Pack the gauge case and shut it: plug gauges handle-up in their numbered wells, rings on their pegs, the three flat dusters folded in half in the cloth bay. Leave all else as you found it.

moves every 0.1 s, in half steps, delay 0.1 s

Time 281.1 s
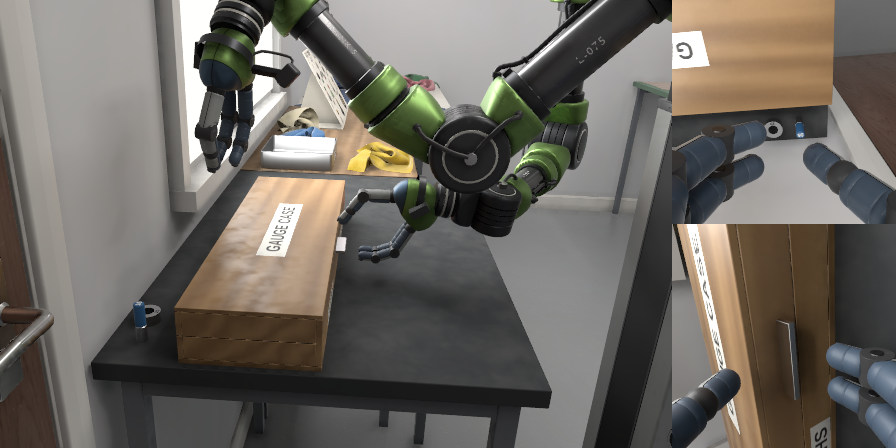C521 R512597486415553504553585497053t500464645i512534646m488535647e618570553 L466549433487599503477500403023t500521645i512481647m488481647e546546441

Re501518502 L504514501e498516501
R502498501e502528501 L502524499e498526501
Re503536503 L502532499e498534501
R501496502e502542501 L502540499e498540501
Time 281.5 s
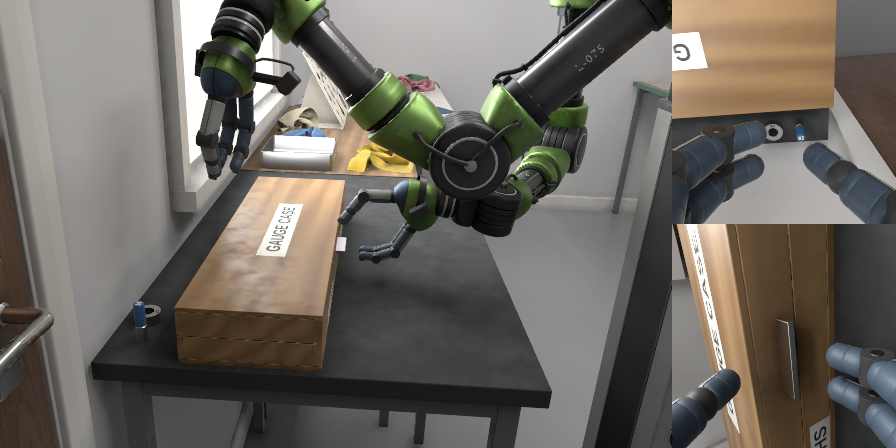C521 R513597486415553504553585497053t500464645i512534646m488535647e618572553 L466552433487599503477500403023t500521645i512481647m488481647e546549442

Re501548502 L502546501e498546501
Re500552500 L502550501e498550501
Re500554500 L502550501e498552501
Re499554498 L502550499e498552501
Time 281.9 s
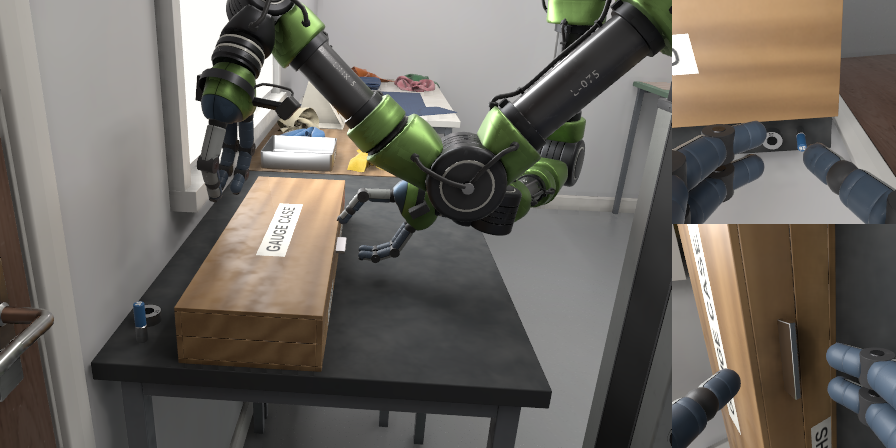C521 R512597486415553504553585497053t500464645i512534646m488535647e618579554 L466560433487599503477500403023t500521645i512481647m488481647e546556441

Re499552498 L502548499e498550501
R502500499e497548497 L502544499e498546501
Re497540497 L502538501e500540500
Re497532497 L502530501e500532500
